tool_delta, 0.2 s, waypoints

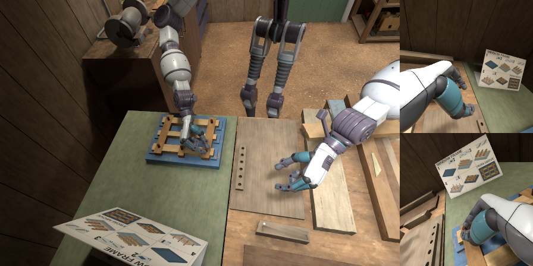R -92 820 531, 66 57 -50, -65 10 -75, 0, tips 22 43 153, 25 70 155, 9 56 79. L 172 672 308, -72 68 15, 19 -2 98, 28, tips 22 -24 153, 22 -92 155, 9 -55 93. Camera 892, -11 79 60, 99 13 0

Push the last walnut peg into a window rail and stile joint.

R500500500t501509497i501491497m500500500 L501500499500500500501t500500500i500500500m500500500
